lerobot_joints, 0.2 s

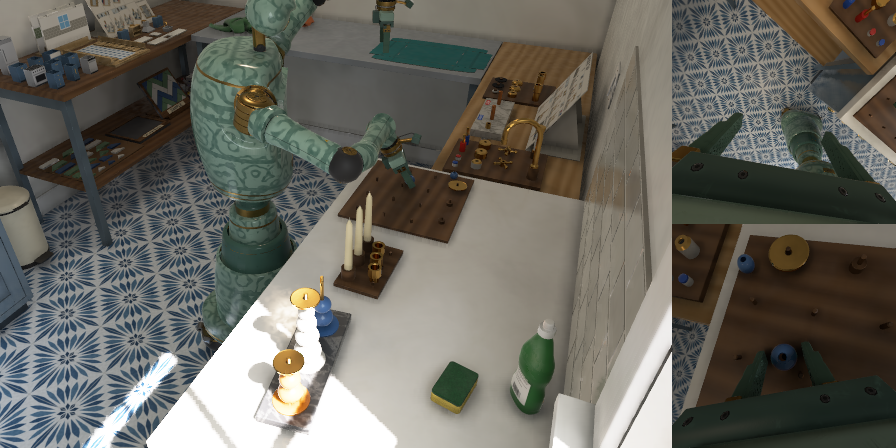R joints 83 40 -89 112 -159 92 48, 536 -156 27, 50 1 -87, 1 -100 0, 48. L joints 143 46 -117 87 163 -125 79, 482 307 313, 1 0 -100, 0 -100 0, 110. Torso joints 329. Base. Camera 254 -1670 945, 2 81 -59, 100 -3 1
{"right_j1.pos": 83.2, "right_j2.pos": 40.3, "right_j3.pos": -89.1, "right_j4.pos": 111.7, "right_j5.pos": -159.4, "right_j6.pos": 92.4, "right_j7.pos": 47.8, "right_grip.pos": 44, "left_j1.pos": 143.5, "left_j2.pos": 46.5, "left_j3.pos": -116.7, "left_j4.pos": 86.7, "left_j5.pos": 163.0, "left_j6.pos": -124.7, "left_j7.pos": 79.4, "left_grip.pos": 100, "t1.pos": 329.1, "forward.pos": 0.0, "left.pos": 0.0, "turn_left.pos": 0.0}

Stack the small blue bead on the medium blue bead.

{"right_j1.pos": 83.1, "right_j2.pos": 40.3, "right_j3.pos": -89.1, "right_j4.pos": 111.5, "right_j5.pos": -159.4, "right_j6.pos": 92.3, "right_j7.pos": 47.7, "right_grip.pos": 28, "left_j1.pos": 143.5, "left_j2.pos": 46.5, "left_j3.pos": -116.7, "left_j4.pos": 86.7, "left_j5.pos": 163.0, "left_j6.pos": -124.6, "left_j7.pos": 79.4, "left_grip.pos": 100, "t1.pos": 329.1, "forward.pos": 0.0, "left.pos": -0.2, "turn_left.pos": 0.0}
